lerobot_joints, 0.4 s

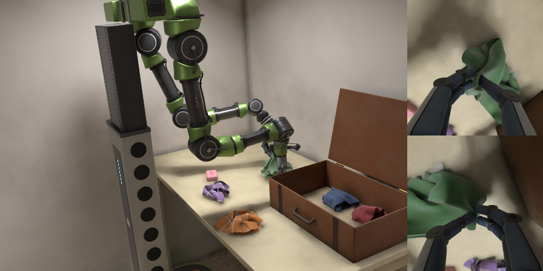R joints 4 -2 98 37 -81 112, 485 -185 76, 0 0 -100, -45 -89 0, 0, tips 0 -8 141, 12 9 144, -12 9 144. L joints -22 12 85 28 -64 138, 552 -22 100, 2 -4 -100, 51 -86 5, 0, tips 0 9 146, 12 -7 148, -12 -8 148. Torso joints 711. Base. Camera -469 -1557 815, 38 87 -31, 90 -43 -9
{"right_j1.pos": 4.3, "right_j2.pos": -1.6, "right_j3.pos": 98.3, "right_j4.pos": 37.2, "right_j5.pos": -81.2, "right_j6.pos": 111.6, "right_grip.pos": 0, "right_thumb_x.pos": 0.0, "right_thumb_y.pos": -7.9, "right_thumb_z.pos": 141.3, "right_index_x.pos": 11.5, "right_index_y.pos": 9.3, "right_index_z.pos": 144.1, "right_middle_x.pos": -11.5, "right_middle_y.pos": 8.7, "right_middle_z.pos": 143.8, "left_j1.pos": -21.8, "left_j2.pos": 12.5, "left_j3.pos": 84.7, "left_j4.pos": 27.6, "left_j5.pos": -63.8, "left_j6.pos": 137.6, "left_grip.pos": 0, "left_thumb_x.pos": 0.0, "left_thumb_y.pos": 9.3, "left_thumb_z.pos": 146.2, "left_index_x.pos": 11.5, "left_index_y.pos": -7.1, "left_index_z.pos": 147.7, "left_middle_x.pos": -11.5, "left_middle_y.pos": -8.0, "left_middle_z.pos": 147.6, "t1.pos": 711.4, "forward.pos": 0.0, "left.pos": 0.0, "turn_left.pos": 0.0}

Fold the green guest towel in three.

{"right_j1.pos": 1.8, "right_j2.pos": 0.0, "right_j3.pos": 104.5, "right_j4.pos": 35.3, "right_j5.pos": -84.7, "right_j6.pos": 120.1, "right_grip.pos": 0, "right_thumb_x.pos": 0.0, "right_thumb_y.pos": 5.0, "right_thumb_z.pos": 135.0, "right_index_x.pos": 11.5, "right_index_y.pos": -2.7, "right_index_z.pos": 138.9, "right_middle_x.pos": -11.5, "right_middle_y.pos": -2.8, "right_middle_z.pos": 138.7, "left_j1.pos": -20.3, "left_j2.pos": 11.8, "left_j3.pos": 92.5, "left_j4.pos": 24.5, "left_j5.pos": -70.8, "left_j6.pos": 142.9, "left_grip.pos": 0, "left_thumb_x.pos": 0.0, "left_thumb_y.pos": -17.1, "left_thumb_z.pos": 131.8, "left_index_x.pos": 11.5, "left_index_y.pos": 13.6, "left_index_z.pos": 137.0, "left_middle_x.pos": -11.5, "left_middle_y.pos": 13.5, "left_middle_z.pos": 136.8, "t1.pos": 711.4, "forward.pos": 0.0, "left.pos": 0.0, "turn_left.pos": 0.0}
